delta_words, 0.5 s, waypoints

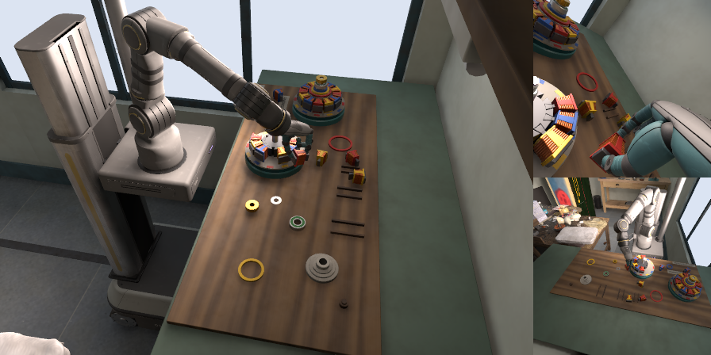R 80 644 759, 7 100 3, 96 -8 28, 16, tips 13 19 104, 13 59 105, 6 38 53. Base. Camera 765, 0 69 72, 100 0 0

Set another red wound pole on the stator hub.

R left 53 up 17 away 35 tipaway 7 ccw 50 tipright 5 close 16t501516496i502483495m500500499
